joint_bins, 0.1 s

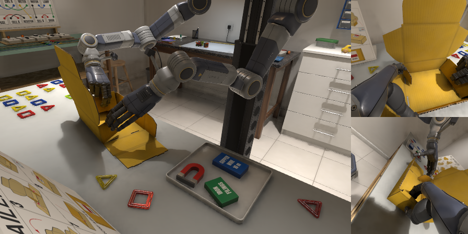R joints 45 58 -63 52 90 -77 -92, 575 -262 840, 17 5 -98, 12 99 7, 16, tips 15 38 121, 22 69 124, 6 68 124, -10 43 57, -22 42 51. L joints -22 35 9 70 17 -64 24, 595 -54 874, -8 -58 -81, -100 3 8, 96, tips 15 27 115, 20 -121 115, 4 -122 115, -12 -122 112, -29 -118 92. Torso joints 581. Base. Camera 961 498 1209, -65 -60 -47, -69 72 3

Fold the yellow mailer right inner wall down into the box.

128 128 128 128 128 128 128 3 128 128 128 128 128 128 128 128 128 128 128 128 128 128 128 128 129 128 128 127 127 128 255 128 128 128 128 128 128 128 128 128 128 128 128 128 128 128 128 128 128 128
